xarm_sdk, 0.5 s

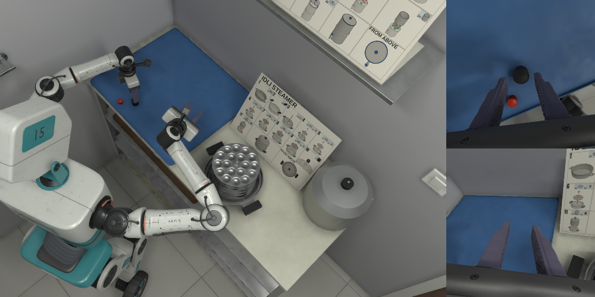R 554 -256 1099, 84 5 -54, -16 -93 -34, 38. L 612 72 909, 1 0 -100, -64 -76 0, 47. Base. Camera -202 -637 2394, 45 14 -88, 42 -91 6
right.set_servo_cartesian([553.7, -256.2, 1099.3, -147.7, -50.5, -35.7])
right.set_gripper_position(249)
left.set_servo_cartesian([612.4, 71.7, 909.0, -179.8, -0.3, -40.2])
left.set_gripper_position(311)
base.move(0.0, 0.0, 0.0)

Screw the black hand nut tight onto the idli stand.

right.set_servo_cartesian([553.7, -255.9, 1098.9, -147.7, -50.5, -35.7])
left.set_servo_cartesian([612.3, 71.8, 868.1, -179.8, -0.2, -39.3])
base.move(0.2, 0.0, 0.0)
